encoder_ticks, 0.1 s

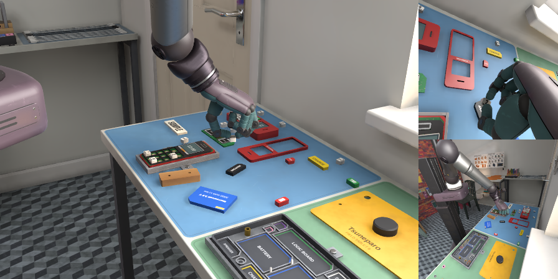R joints 62 63 49 116 56 -57 -56, 478 -209 58, 0 0 -100, 58 -82 0, 2, tips 18 34 107, 19 56 108, 6 45 63, -10 43 56, -22 42 51. Torso joints 746. Base. Camera -260 -647 450, 76 51 -41, 56 -83 0
2751,2769,2608,3364,2687,1404,1410,2,18,34,107,19,56,108,6,45,63,-10,43,56,-22,42,51,746,0,0,2048

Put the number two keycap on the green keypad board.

2741,2764,2617,3494,2565,1402,1430,0,18,38,104,20,52,106,6,44,63,-11,42,57,-21,42,51,747,0,0,2048
